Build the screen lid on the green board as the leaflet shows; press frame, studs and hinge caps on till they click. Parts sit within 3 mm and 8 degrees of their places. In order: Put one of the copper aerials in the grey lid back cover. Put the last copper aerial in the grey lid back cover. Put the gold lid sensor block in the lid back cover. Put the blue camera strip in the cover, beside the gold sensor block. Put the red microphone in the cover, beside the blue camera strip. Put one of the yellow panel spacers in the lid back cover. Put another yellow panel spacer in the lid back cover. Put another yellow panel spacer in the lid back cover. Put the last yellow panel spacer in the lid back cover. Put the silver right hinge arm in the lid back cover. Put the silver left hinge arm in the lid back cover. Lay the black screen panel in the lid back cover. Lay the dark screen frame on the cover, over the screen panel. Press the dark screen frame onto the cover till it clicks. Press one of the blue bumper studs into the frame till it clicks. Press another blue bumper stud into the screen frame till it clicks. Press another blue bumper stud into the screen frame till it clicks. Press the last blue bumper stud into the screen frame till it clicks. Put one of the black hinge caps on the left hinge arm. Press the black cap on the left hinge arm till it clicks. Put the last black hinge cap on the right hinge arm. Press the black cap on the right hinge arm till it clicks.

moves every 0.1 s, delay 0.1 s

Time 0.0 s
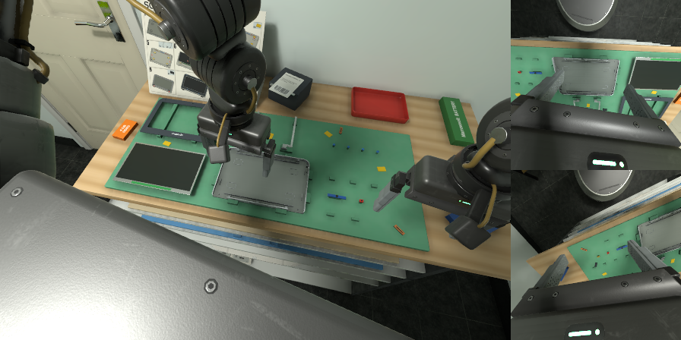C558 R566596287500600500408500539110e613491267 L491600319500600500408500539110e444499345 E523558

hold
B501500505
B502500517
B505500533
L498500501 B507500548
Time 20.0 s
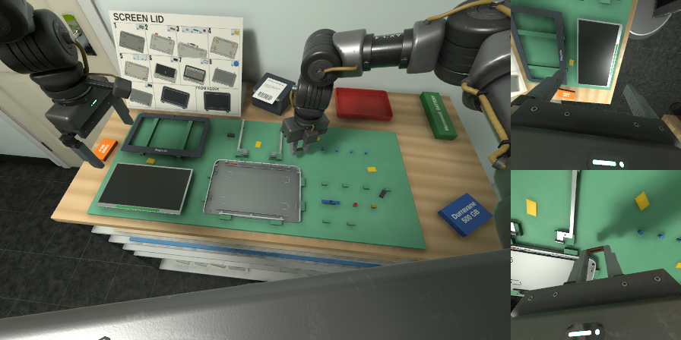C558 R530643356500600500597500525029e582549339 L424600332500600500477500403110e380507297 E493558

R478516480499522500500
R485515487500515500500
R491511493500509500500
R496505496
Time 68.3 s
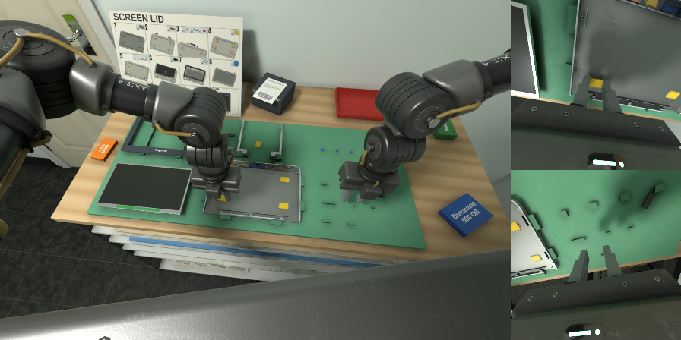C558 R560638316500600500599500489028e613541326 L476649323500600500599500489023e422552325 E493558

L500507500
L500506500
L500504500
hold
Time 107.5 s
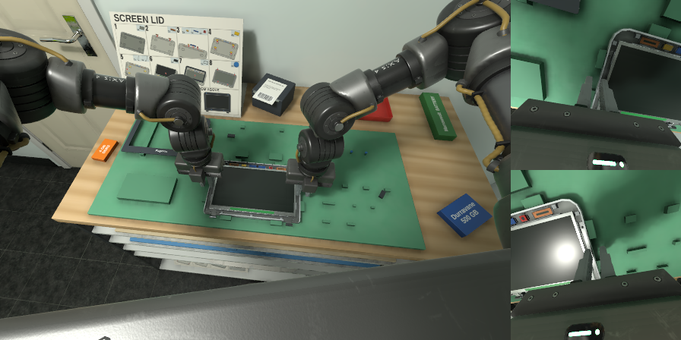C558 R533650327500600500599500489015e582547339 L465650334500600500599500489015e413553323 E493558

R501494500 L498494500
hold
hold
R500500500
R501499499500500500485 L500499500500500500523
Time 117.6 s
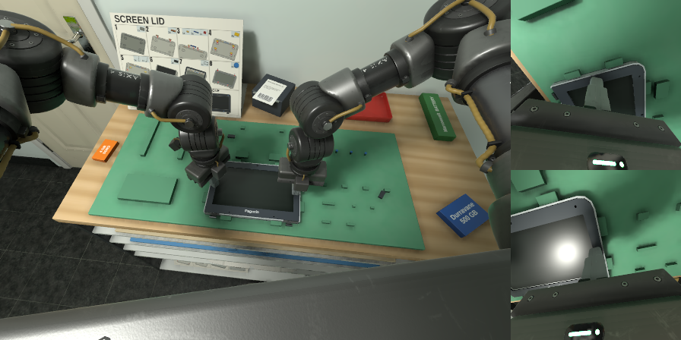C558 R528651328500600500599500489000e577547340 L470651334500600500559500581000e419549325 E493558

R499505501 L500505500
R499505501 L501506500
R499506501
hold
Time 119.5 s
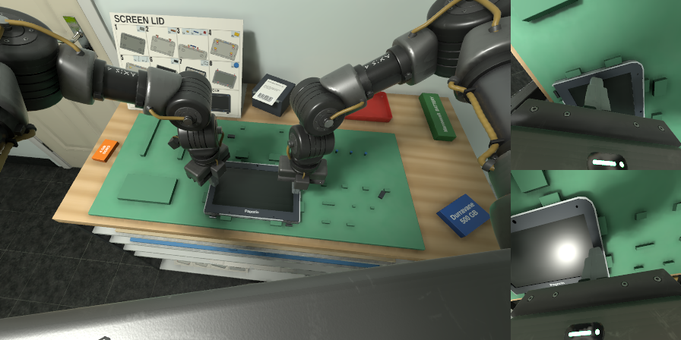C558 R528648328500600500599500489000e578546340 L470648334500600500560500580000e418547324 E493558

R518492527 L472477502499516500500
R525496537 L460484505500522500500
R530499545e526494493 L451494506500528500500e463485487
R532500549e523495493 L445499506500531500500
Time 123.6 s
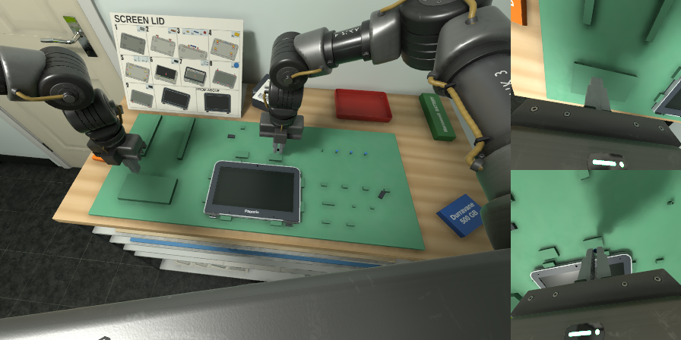C558 R514644359500600500599500489006e566543341 L417640340500600500599500489000e379535307 E493558

R442499489
R444500490e448504492
R448501491e450502490
R456506492
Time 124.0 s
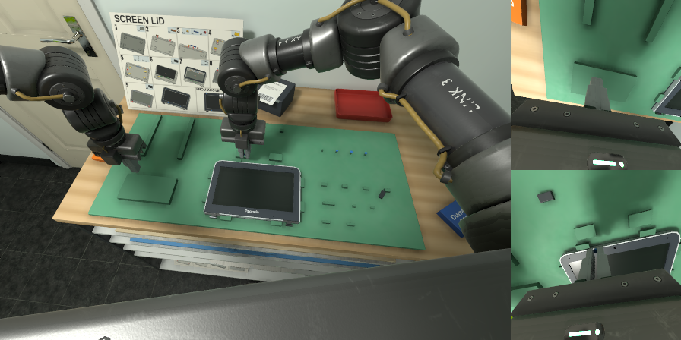C558 R489644355500600500599500489006e544546339 L417639340500600500599500489000e379535307 E493558

R467512494
R478513496
R487508498
R494504499
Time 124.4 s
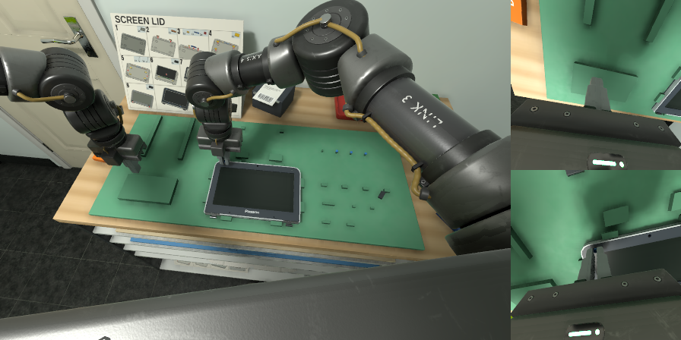C558 R476649352500600500599500489006e528551335 L417640340500600500599500489000e379535307 E493558

hold
hold
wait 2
R501501500
hold
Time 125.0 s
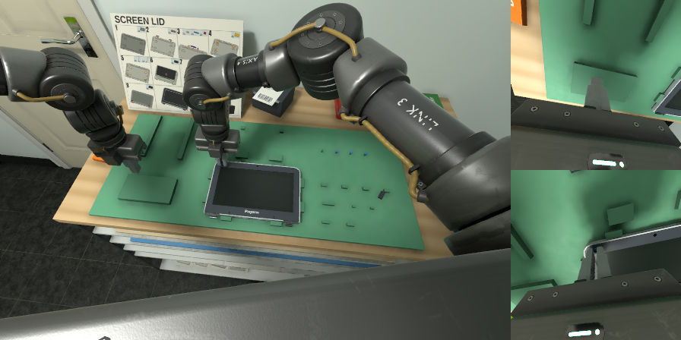C558 R475649352500600500599500489006e526552334 L417640340500600500599500489000e379535307 E493558

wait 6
R500501499
R500502499
R500502499
R500502500
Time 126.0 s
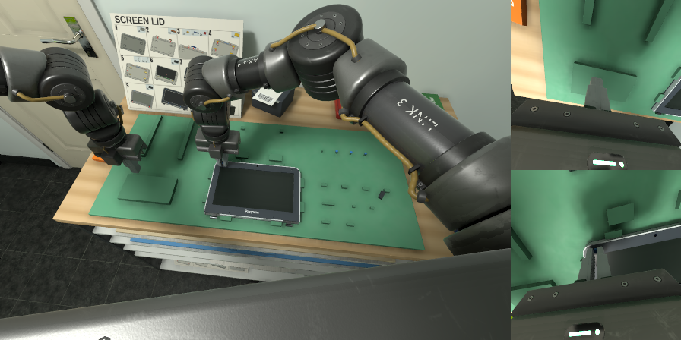C558 R475650352500600500599500489006e527552334 L417640340500600500599500489000e379535307 E493558

hold
hold
R500500500
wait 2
R500502500
R500504500
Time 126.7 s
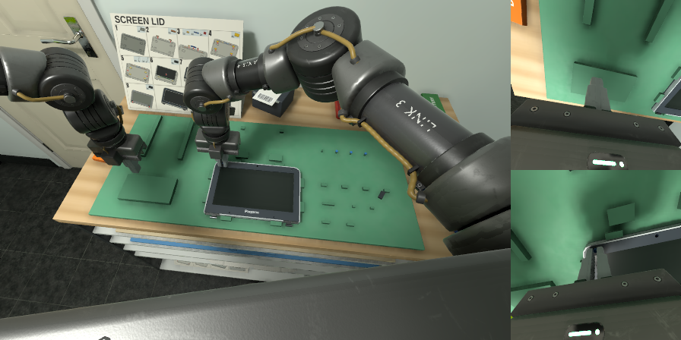C558 R475651352500600500599500489006e526553334 L417640340500600500599500489000e379535307 E493558

R500505500
R500506500
hold
R501507500
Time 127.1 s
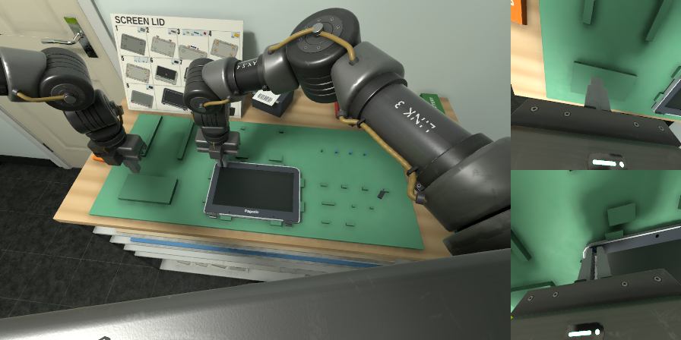C558 R475651352500600500599500489006e526553334 L417640340500600500599500489000e379535308 E493558

R500506500
hold
hold
hold
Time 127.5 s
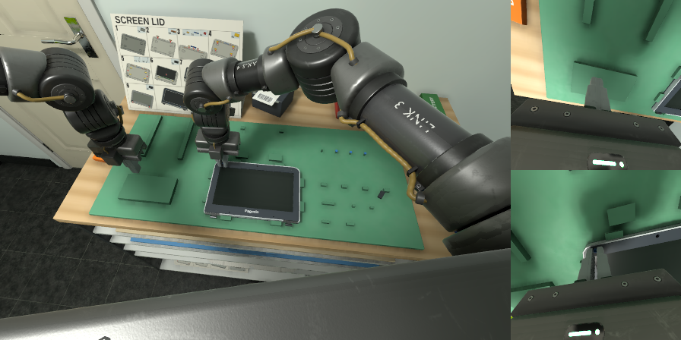C558 R475651352500600500599500489006e526553334 L417640340500600500599500489000e379535308 E493558

hold
hold
R500503500
R500500500500500500510
R500500500500500500508
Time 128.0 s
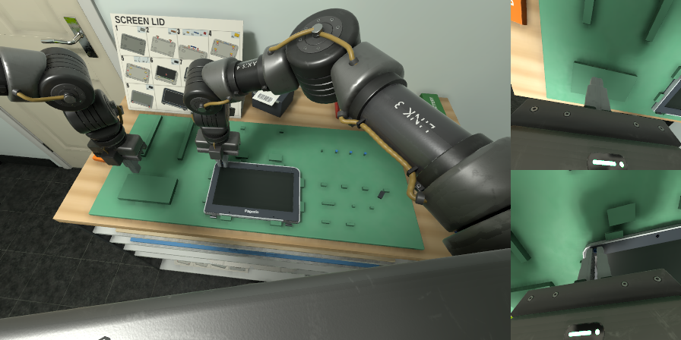C558 R475651352500600500599500489006e526553334 L417640340500600500599500489000e379535308 E493558

hold
hold
hold
hold
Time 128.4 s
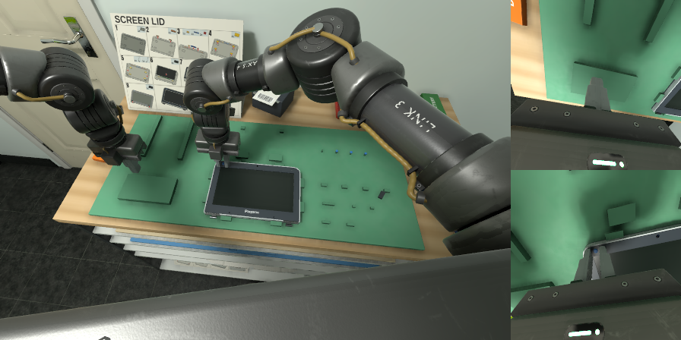C558 R475651352500600500599500489014e526553334 L417640340500600500599500489000e379535307 E493558

R500493500
R501486500500500500506
R506483500
R512485501
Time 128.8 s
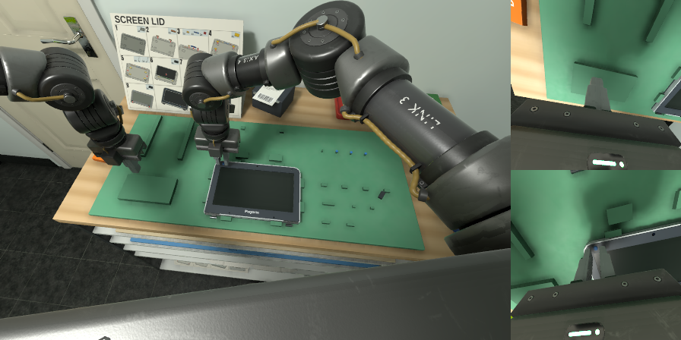C558 R475648352500600500599500489014e527551334 L417640340500600500599500489000e379535307 E493558

R523490503
R535497505
R548500507
R557500508
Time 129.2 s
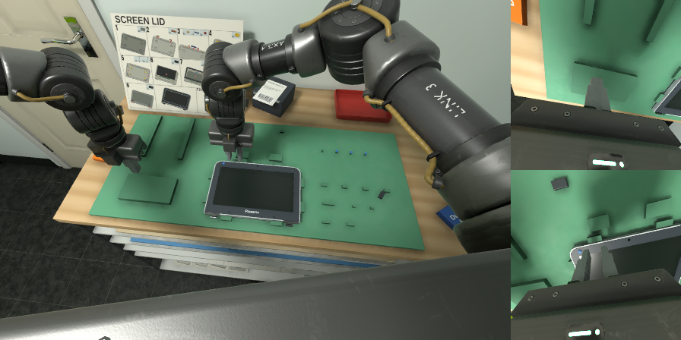C558 R487644353500600501599500489020e537547338 L417640340500600500599500489000e379535307 E493558

R562500509e556493508
R564500509e556492504
R565500509e559492501
R565499509e557494497
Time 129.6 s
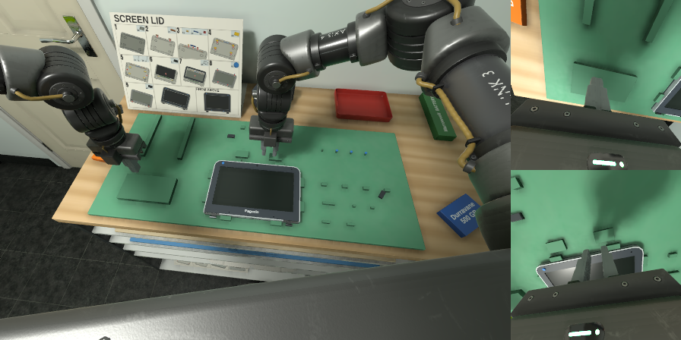C558 R513643357500600501599500489020e561543341 L417639340500600500599500489000e379534307 E493558

R565500509e554493494
R565501509e554495490
R563499509
R560501507
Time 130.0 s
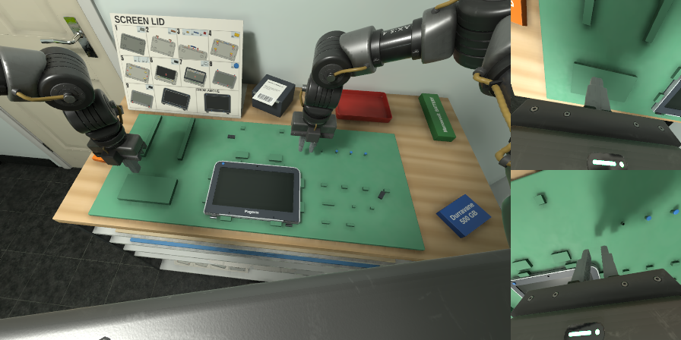C558 R541643361500600501599500489020e584541338 L417639340500600500599500489000e379534307 E493558

R551504507
R541509506
R528511504
R516509503
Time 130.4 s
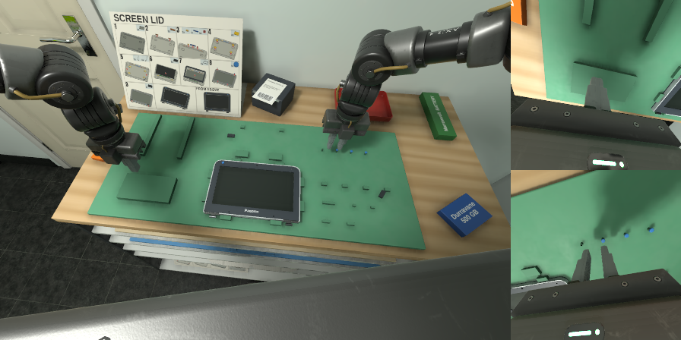C558 R561646364500600500599500489020e601541333 L417639340500600500599500489000e379534307 E493558

R507505501
hold
hold
hold
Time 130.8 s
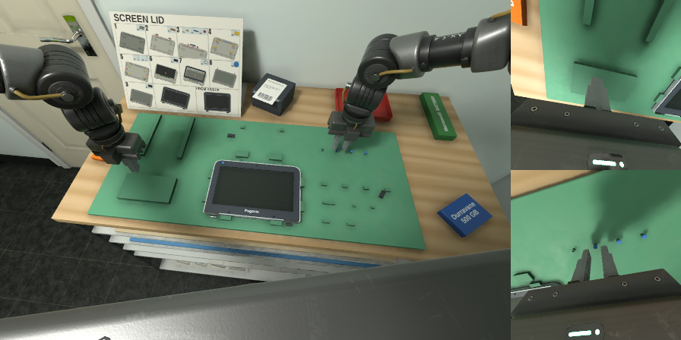C558 R564647364500600500599500489020e604543332 L417639340500600500599500489000e379534307 E493558

R500505500
R500509500
R500509500
R500506501
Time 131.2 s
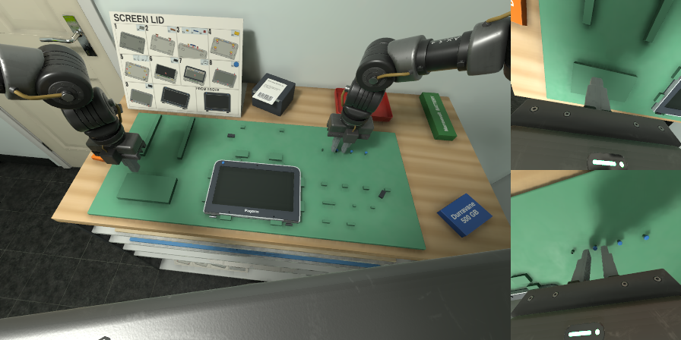C558 R564650364500600500599500489020e603544332 L417639340500600500599500489000e379534307 E493558

hold
hold
R500500499500500500480
hold
hold
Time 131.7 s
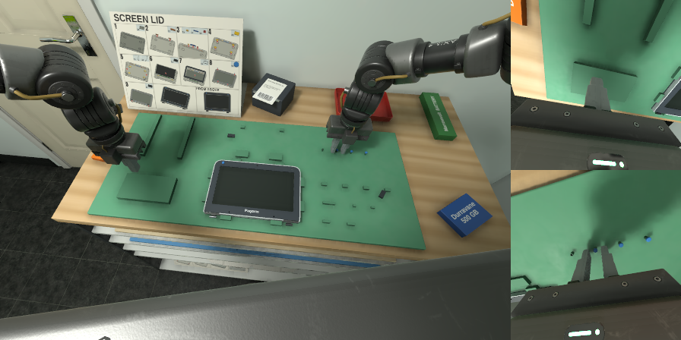C558 R564651364500600500599500489020e603545332 L417639340500600500599500489000e379534307 E493558

hold
hold
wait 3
R500493500
R499486500e502488499
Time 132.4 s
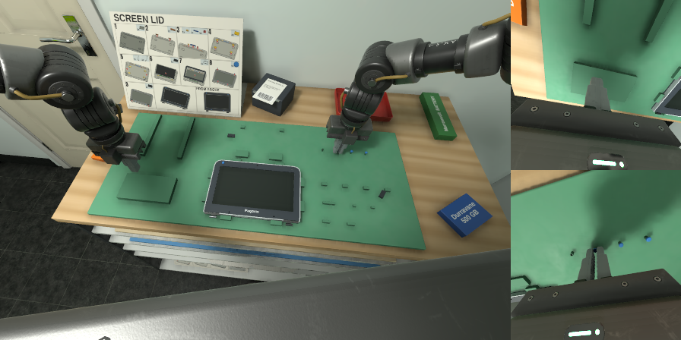C558 R564651364500600500599500489006e603545332 L417639340500600500599500489000e379534307 E493558

R496484498e498488500
R491486495e496489501
R482490491
R473491488
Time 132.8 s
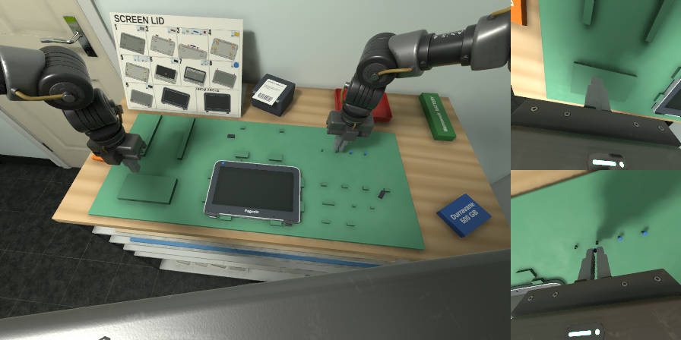C558 R562646363500600500599500489006e602541332 L417639340500600500599500489000e379535307 E493558

R463495482
R455498478
R452500476
R452501477
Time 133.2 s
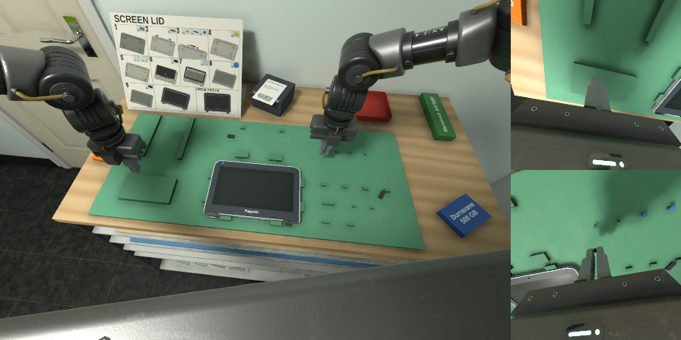C558 R548644356500600500599500489006e594541335 L417639340500600500599500489000e379535307 E493558

R459507480e466506509
R469512484e472507507
R479512489
R487509494
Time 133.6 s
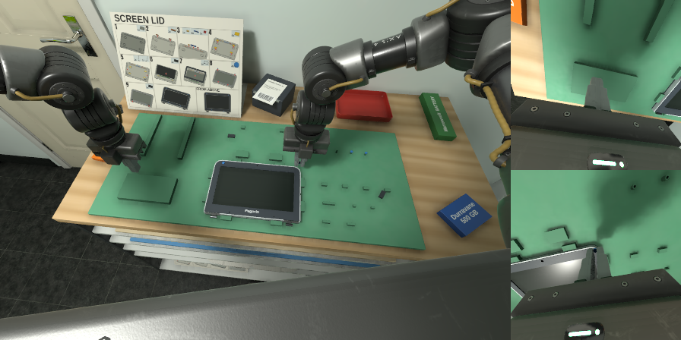C558 R530646348501600500599499489006e581544339 L417639340500600500599500489000e379535307 E493558

R494505497
hold
hold
hold
